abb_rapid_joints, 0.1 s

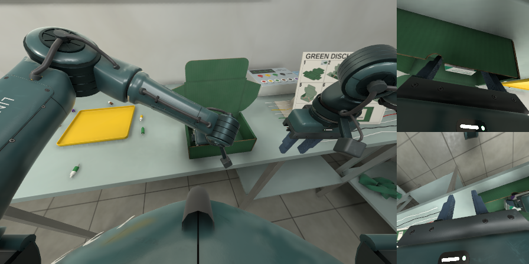R joints 103 70 -89 134 -82 95 -115, 333 -253 147, 10 0 -100, 1 100 0, 40. L joints 104 0 -115 105 62 -79 121, 455 -37 55, 61 9 -79, -15 99 0, 94. Torso joints 361. Base. Head 0 46. Camera 110 0 440, 70 0 -72, 0 -100 0
T_ROB_R: MoveAbsJ [103.2,70.2,-88.5,134.5,-82.1,94.5,-114.9], vmax, fine, tool0;
T_ROB_R: g_MoveTo 40.0;
T_ROB_L: MoveAbsJ [103.9,0.2,-114.8,104.7,61.7,-79.2,120.7], vmax, fine, tool0;
T_ROB_L: g_MoveTo 93.6;
Set_torso [360.7];
Set_base [0.0,0.0,0.0];
Set_head [-0.1,45.9];

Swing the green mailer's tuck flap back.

T_ROB_L: MoveAbsJ [104.2,0.4,-114.5,104.9,62.1,-79.3,120.5], vmax, fine, tool0;
Set_base [0.0,-0.2,0.0];
